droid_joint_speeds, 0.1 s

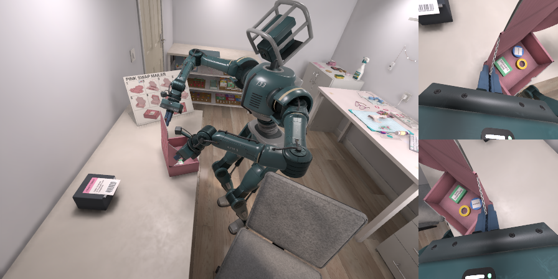R joints 98 42 -109 103 80 -39 19, 540 -86 967, 42 45 -79, 74 -67 1, 2. L joints 83 57 -89 105 82 -49 4, 537 177 966, 43 -43 -79, -72 -70 -1, 2. Torso joints 402. Base. Camera 671 793 1551, -32 -73 -61, -94 33 10

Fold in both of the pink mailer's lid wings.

[-0.60, -0.17, 0.68, 0.49, -1.68, -1.16, 2.21, 1.00, -0.63, -0.17, 0.59, 0.63, -1.73, -0.72, 2.25, 1.00, 0.001, 0.000, 0.000, 0.00]
